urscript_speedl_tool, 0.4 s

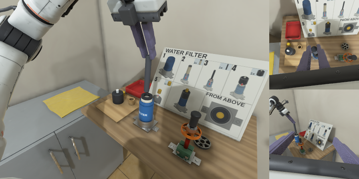R 392 14 -65, -22 14 96, 96 20 19, 128. L 44 95 400, 29 86 42, 82 0 -57, 19. Base. Head 35 30. Camera 394, 0 49 87, 100 0 0

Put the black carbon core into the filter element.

speedl(in_tool([0.000, 0.000, 0.000, 0.00, 0.00, 0.00]), a=5) # right
rq_move(0) # right
speedl(in_tool([-0.007, 0.009, 0.000, 0.00, 0.00, 0.00]), a=5) # left
rq_move(254) # left
set_base([0.000, 0.000, 0.000])
set_head([0.00, 0.00])
